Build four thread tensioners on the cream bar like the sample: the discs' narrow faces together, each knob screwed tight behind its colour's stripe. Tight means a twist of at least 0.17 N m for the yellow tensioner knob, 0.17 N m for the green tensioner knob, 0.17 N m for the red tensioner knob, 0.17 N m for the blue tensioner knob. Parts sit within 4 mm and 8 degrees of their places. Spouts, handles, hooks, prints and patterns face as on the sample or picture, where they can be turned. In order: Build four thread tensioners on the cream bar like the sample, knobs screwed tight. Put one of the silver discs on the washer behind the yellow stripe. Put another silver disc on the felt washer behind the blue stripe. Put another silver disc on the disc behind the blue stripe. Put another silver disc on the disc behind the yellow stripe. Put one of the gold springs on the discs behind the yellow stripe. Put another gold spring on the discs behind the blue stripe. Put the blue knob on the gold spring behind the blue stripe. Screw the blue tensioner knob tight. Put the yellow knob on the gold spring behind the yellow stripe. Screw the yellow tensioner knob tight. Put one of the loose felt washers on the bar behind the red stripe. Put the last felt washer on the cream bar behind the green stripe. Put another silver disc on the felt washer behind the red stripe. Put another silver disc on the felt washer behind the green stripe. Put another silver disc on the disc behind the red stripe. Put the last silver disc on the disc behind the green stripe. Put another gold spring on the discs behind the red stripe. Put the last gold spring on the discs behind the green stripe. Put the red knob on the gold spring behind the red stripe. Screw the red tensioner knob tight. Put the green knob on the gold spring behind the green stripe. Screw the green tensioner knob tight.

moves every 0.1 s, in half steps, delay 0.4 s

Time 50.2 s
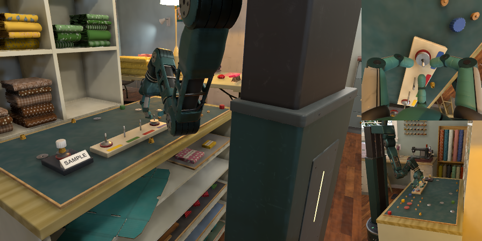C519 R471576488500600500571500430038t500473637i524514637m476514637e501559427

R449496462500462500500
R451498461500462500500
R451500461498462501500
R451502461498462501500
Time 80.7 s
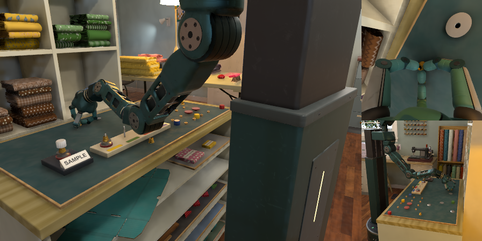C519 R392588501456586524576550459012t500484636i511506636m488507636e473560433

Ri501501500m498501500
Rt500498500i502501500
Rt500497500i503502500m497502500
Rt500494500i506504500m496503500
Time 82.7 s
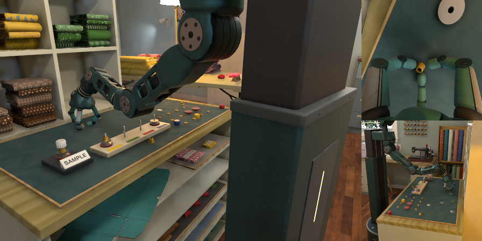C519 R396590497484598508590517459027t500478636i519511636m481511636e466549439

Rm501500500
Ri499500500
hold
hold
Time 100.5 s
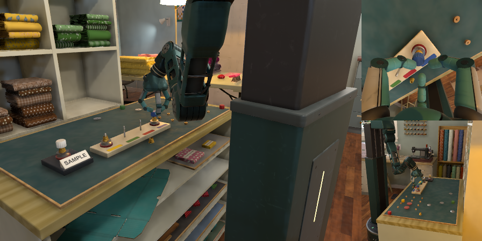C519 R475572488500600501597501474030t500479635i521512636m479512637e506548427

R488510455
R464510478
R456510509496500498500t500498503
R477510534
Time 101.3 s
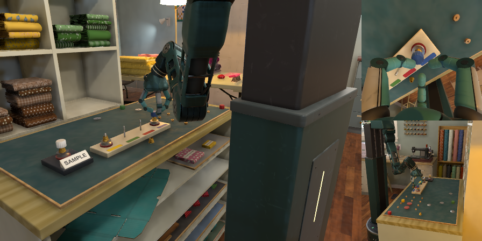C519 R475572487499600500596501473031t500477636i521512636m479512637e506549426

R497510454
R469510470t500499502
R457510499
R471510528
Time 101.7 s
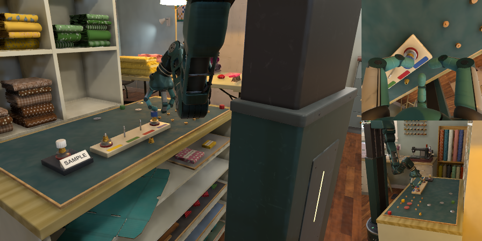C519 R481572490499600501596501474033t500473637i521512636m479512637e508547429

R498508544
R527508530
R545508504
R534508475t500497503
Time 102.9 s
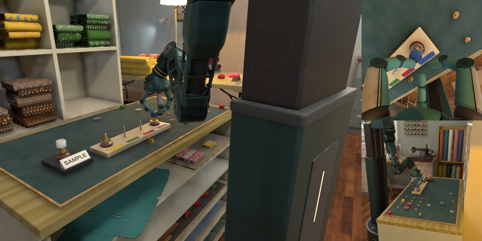C519 R476572486499600500596501473031t500477636i521512636m479512637e507549426

R518508458t500498503
R486510459
R459510481t500500502
R460508512
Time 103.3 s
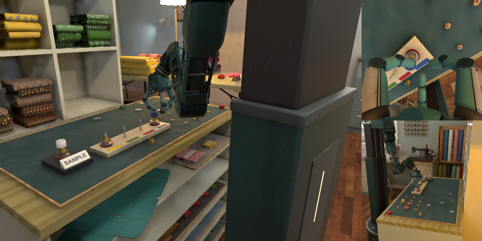C519 R480572491499600500596501474033t500474637i521512636m479512637e507547430

R479508537
R508508535t500496503
R531506515
R530508502t500496503
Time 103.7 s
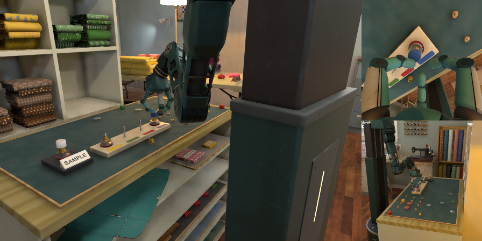C519 R477572485499600500596501473031t500477636i521512636m479512637e507549425

hold
R506508498
Rt500500502
Rt500500501
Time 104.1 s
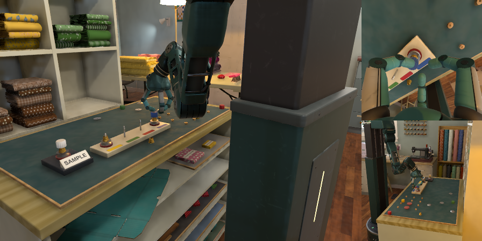C519 R479572491499600500596501474033t500474637i521512636m479512637e507547430

Rt500501501
hold
Rt500501501
Rt500501501
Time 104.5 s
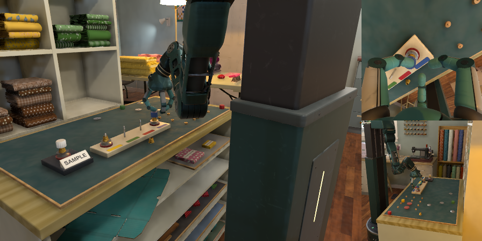C519 R480572491499600500596501474033t500473637i521512636m479512637e508547429

Rt500501501
Rt500501501
Rt500501501
Rt500501500
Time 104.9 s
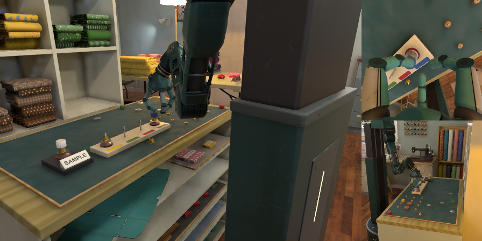C519 R480572491499600500596501474033t500474637i521512636m479512637e508547429

R506508494
R513508480
R512508466t500501501
R485506467
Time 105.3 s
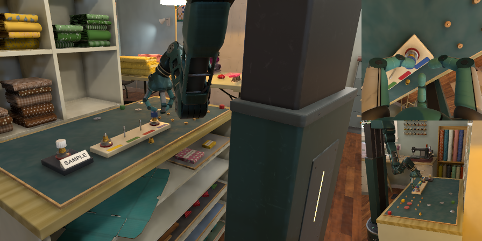C519 R480572491499600500596501474032t500475637i521512636m479512637e508547429

R463506483
R462506518t500498502
R480506539
R515506538t500495503
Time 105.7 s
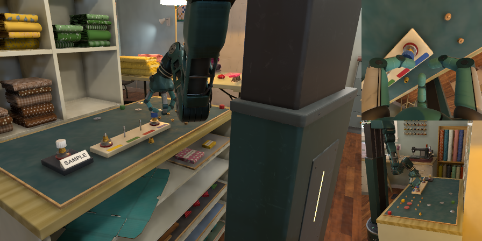C519 R481573487499600501596501473032t500476636i521512636m479512637e508549426

R537506521t500495504
R532506491t500496504
R519506471t500497503
R507508474
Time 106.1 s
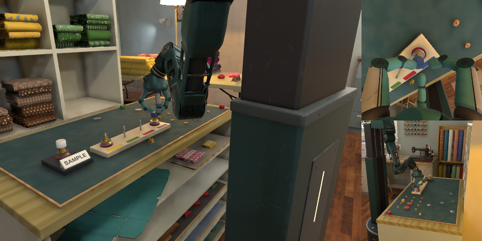C519 R475573489500600500596500474030t500479635i521512636m479512637e506548428

hold
hold
R501498497t500499502
R498490497499498498500
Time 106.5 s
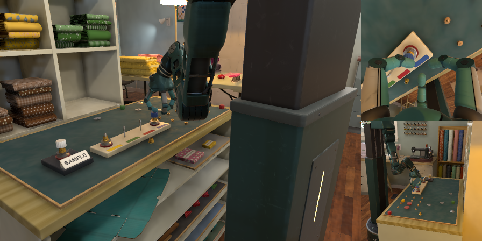C519 R481572488499600501596501473032t500475637i521512636m479512637e508548428

R483490504499484498500
R468496509500470500500t500501499
R460500512500464500500t500502498
R464502511500464500500
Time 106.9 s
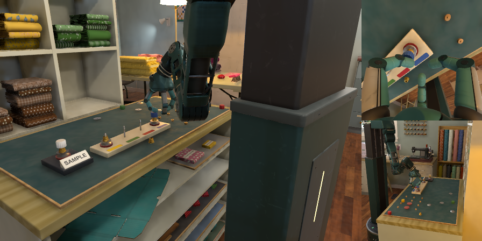C519 R481572487499600500596500473033t500474638i521512636m479512637e508549427

R478506507500464500500
R494512502500468500500
R500520500500478500500
R502524499500488500500t500503500i498499500m503498500
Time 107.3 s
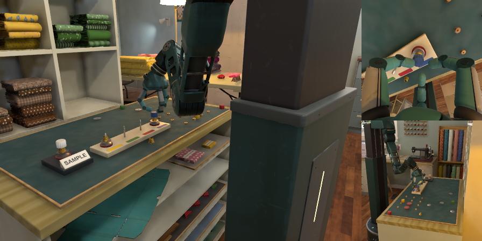C519 R474571489500600500600500495032t500475637i521512636m479512637e506546431

R500520500t500505500i496498500m505497500
R500514500
R500506500500506500500t500504500i496498500m505497500
R500502500501516502500t500504500i496498500m500500499
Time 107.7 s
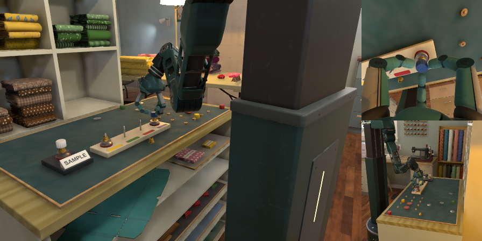C519 R473575490500600500599500516032t500476637i521512636m479512637e504544434

R500502500500546500500t500501498i497498498m504498497
R500502500500578500500t500505495i491495493m511494492
R499500498500592500500t500510492i485492488m517490487
R499498498502592499500t500511493i484491488m518490487
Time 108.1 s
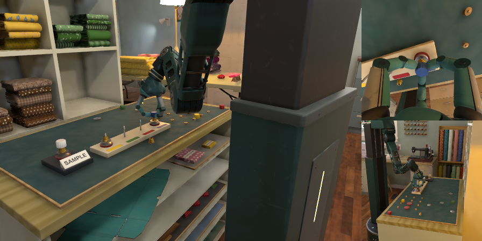C519 R473577490500600500599500513023t500481637i517510637m483510637e504545433

R499498498502588499500
R499498498500578500500t500508495i488493492m514492491
R497498499501552502500t500503498i496498497m505497497
R497498499502526499500t500499500i501500500m499500500
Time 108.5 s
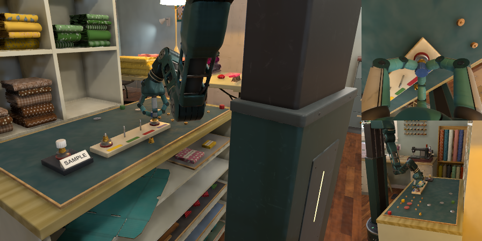C519 R473577490500600499590500457021t500482635i516509635m483510636e505548427

R497498499502504499500t500498500
R497498499500486500500t500498500i502501500m498501500
R499500498500456500500t500498499m498501499
R500500500499426498500
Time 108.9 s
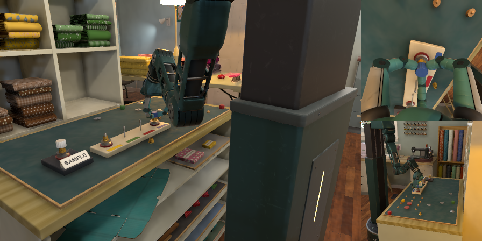C519 R473577490500600500560500420021t500482635i516509636m483510636e503551421

R501500502500412500500t500499500i500500499
R501500502500412500500
R500500500500412500500i501500500
R500500500498416501500t500502501i499499501m502499501
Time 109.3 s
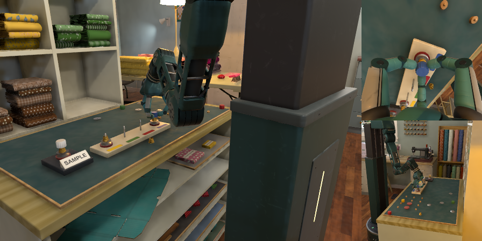C519 R473577490500600500576500435026t500479635i519511636m481511636e504551422

R500500500498442501500t500505501i497498501m503498501
R500500500500474500500m504498501
R500500500500498500500t500501500i496498500m504497500
R500500500500516500500t500501498i496498497m504498497
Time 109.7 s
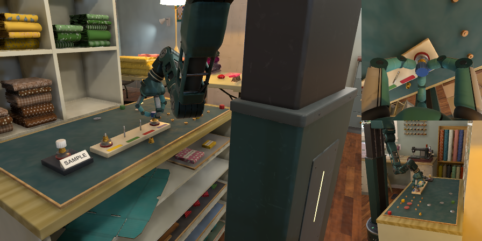C519 R473577490500600500600500497027t500478635i519511635m481511636e505547429

R501500502500548500500t500507495i490494492m510494492
R500500500500578500500t500512492i484491487m516491487
R500500500500590500500t500512492i484491487m517490486
R499498498500592500500i484491488m517490487
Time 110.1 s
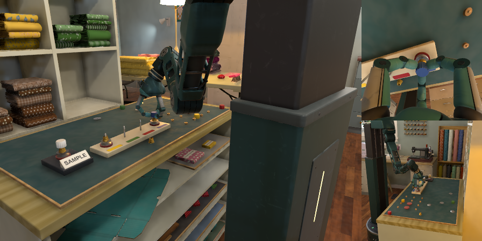C519 R473577490500600500599500513022t500481637i517510637m483510637e504545433

R499498498500590500500
R499498498502580499500t500509495i488493492m513492491
R499498498502554499500t500503498i495497497m505497497
R499498498500526500500t500499500i501500500m499500500
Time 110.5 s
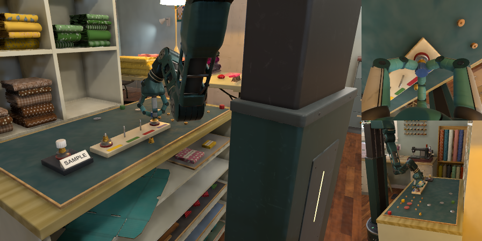C519 R473577490500600500591500458020t500482635i516509635m483510636e505548427

R497498499500506500500t500498500
R497498499500488500500t500498500i502501500m498501500
R499500498500456500500t500497500i502501500
R502500499500426500500i501501499m498501499
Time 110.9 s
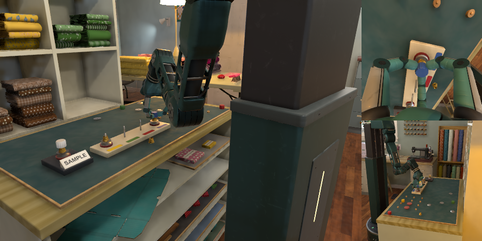C519 R473577490500600500561500421021t500482636i516509636m483510636e503551421

R501500502500414500500
R500500500500412500500
R500500500500412500500i501501500
R501500502500416500500t500503501i499499501m502499501
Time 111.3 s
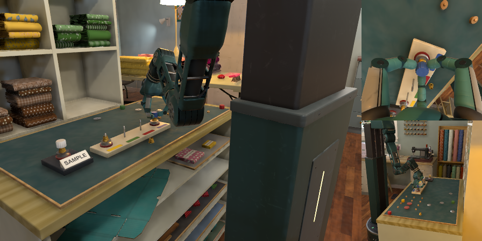C519 R473577490500600500571500430026t500479636i518511636m481511637e504550422

R498500501498442501500t500505501i497498501m504498501
R500500500498474501500
R501498502500496500500t500504500i496498500m505497500
R501500502500514500500t500501498i497498498m503498498
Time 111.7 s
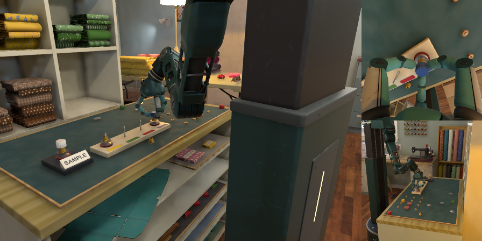C519 R473577490500600500600500496029t500478636i519511636m480512636e505547429

R500500500500548500500t500507494i491495493m510494492
R502500499500578500500t500511491i485491488m516491487
R500500500500592500500
R499498498500596500500t500511493i485491489m516490488
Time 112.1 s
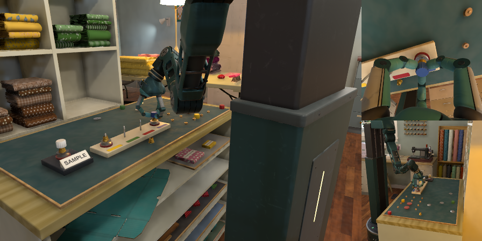C519 R473577490500600500599500514022t500481638i517510637m483510638e504545433

R499498498502594499500t500512492i484491488m517490487
R498498501502588499500
R498498501503556501500
R500498500501522502500
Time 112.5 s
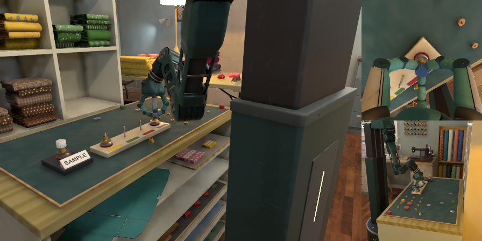C519 R473577490500600499591500458020t500482636i516509636m484509636e505548427

R500498500500506500500
hold
hold
hold
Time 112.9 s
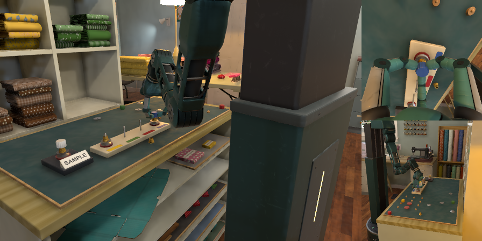C519 R473577490500600500560500420020t500482636i516509636m484509636e503551421

hold
hold
R500496500
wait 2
Rt500506496i491494494m509495494
Rt500499500i499500500m501500500
Ri501500500m499500500
Rt500498500i501501500m498501500
Rt500498499i501501499m498501499
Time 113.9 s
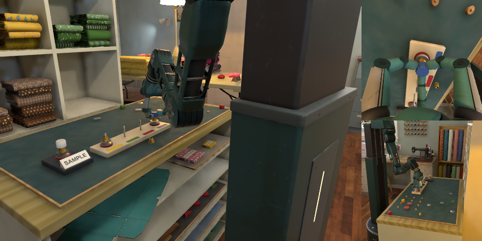C519 R473577490500600500559500419020t500482636i516509636m484509636e503551421

R502500499t500497499i502501499m498501499
Rt500497500i502501499m498501500
hold
hold
hold
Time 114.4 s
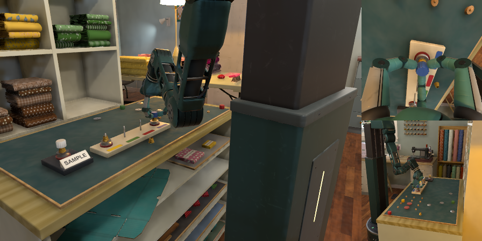C519 R473577490500600500558500419025t500480636i518511637m482510637e503551421

hold
hold
R500502500
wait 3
R500492500500496500500t500499500i501500500m499501500
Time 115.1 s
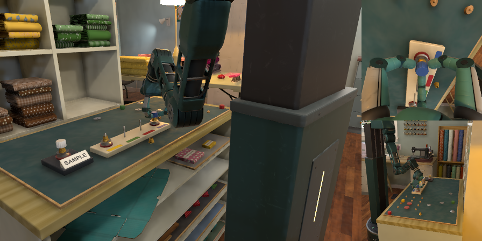C519 R473577490500600500558500419029t500477636i520512636m480511636e503551421

R500484500500490500500
R502474503500482500500
R506466506500476500500
R512462511500474500500
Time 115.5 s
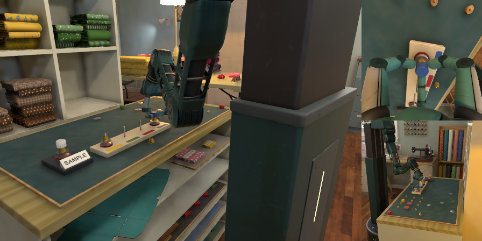C519 R473577490500600500559500419029t500477636i520512636m480511636e503551421

R519462519500474500500
R525468524500474500500
R530474528498476501500
R534480530498476501500
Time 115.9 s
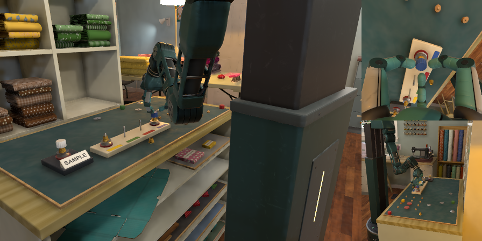C519 R474571491500600500570500428031t500476636i521512636m479512636e503549424

R537484531500476500500
R537488531500478500500
R537490531500478500500
R538494530500478500500
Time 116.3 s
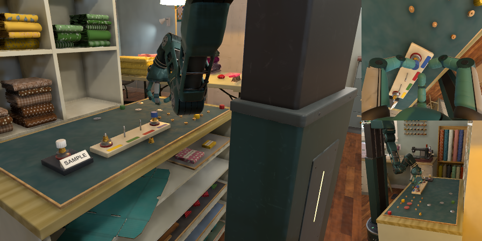C519 R480564496500600500582500443031t500476636i521512636m479512636e505545432

R538496530500476500500
R538498530500476500500
R538498530500476500500
R537500528500476500500
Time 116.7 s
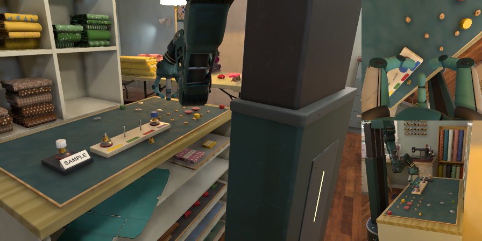C519 R488562503500600500591500459031t500476636i521512636m479512636e509541440

R537500528500476500500
R539500527500476500500
R539500527502476499500
R537500528502476499500
